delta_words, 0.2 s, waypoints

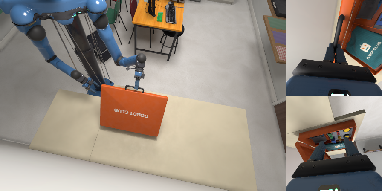R -385 1191 629, 60 79 -16, 26 0 96, 62. L -2 950 522, -14 60 -79, 11 80 59, 12. Base. Camera 1377, 5 90 43, 100 -5 0

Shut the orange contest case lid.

R left 1 L down 5 away 7 tipaway 0 close 3 B500500500
